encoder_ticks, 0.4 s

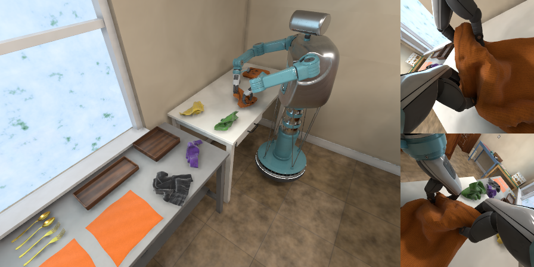R joints 77 23 -85 85 85 -57 -25, 480 -16 911, -1 -10 -100, 13 99 -10, 2, tips 17 40 123, 21 57 126, 6 57 125. L joints 76 10 -109 109 38 -104 137, 385 40 855, 0 0 -100, -86 -51 0, 16, tips 15 -31 124, 21 -62 125, 4 -62 125. Torso joints 338. Base. Camera 423 1509 1759, 18 -74 -65, -98 -20 -4
2919,2314,1079,3020,3019,1403,1764,2,17,40,123,21,57,126,6,57,125,2914,2158,807,3293,2485,866,3605,16,15,-31,124,21,-62,125,4,-62,125,338,0,0,2048

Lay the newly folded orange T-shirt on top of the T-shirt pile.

2919,2314,1079,3020,3020,1404,1764,0,20,74,104,19,31,112,5,44,118,2917,2164,810,3285,2490,874,3592,29,15,-24,124,21,-70,126,4,-70,125,338,0,0,2048
